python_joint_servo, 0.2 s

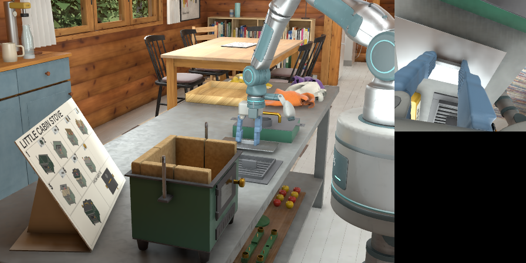R joints 54 58 96 -1 26 -127, 364 -463 25, 0 0 -100, -96 29 0, 49. Torso joints 241. Base. Camera 479 1291 590, 5 -96 -29, -100 -5 0
arm.servo_j([0.945, 1.013, 1.667, -0.009, 0.459, -2.209])
arm.gripper.move(0.049)
torso.move(0.241)
base.move(0.000, 0.000, 0.000)

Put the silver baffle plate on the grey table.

arm.servo_j([0.947, 1.014, 1.669, 0.005, 0.453, -2.223])
arm.gripper.move(0.065)
